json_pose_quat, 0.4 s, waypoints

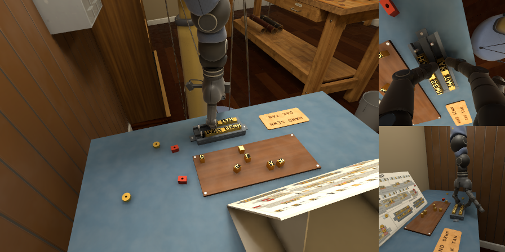R 183 -665 48, 0 0 -100, -16 99 0, 68, tips 0 -20 175, 15 16 177, -15 125 156. Base. Camera 353 -1179 528, -34 65 -68, 92 38 -10
{"arm": {"position": [0.183, -0.665, 0.048], "rotation": [0.000, 0.079, -0.997, -0.001], "gripper": 0.068, "thumb": [0.000, -0.020, 0.175], "index": [0.015, 0.016, 0.177], "middle": [-0.015, 0.125, 0.156]}, "base": [0.000, 0.000, 0.000]}

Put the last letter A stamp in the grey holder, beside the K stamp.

{"arm": {"position": [0.184, -0.666, 0.047], "gripper": 0.089, "thumb": [0.000, -0.038, 0.179], "index": [0.015, 0.020, 0.179], "middle": [-0.015, 0.127, 0.155]}}
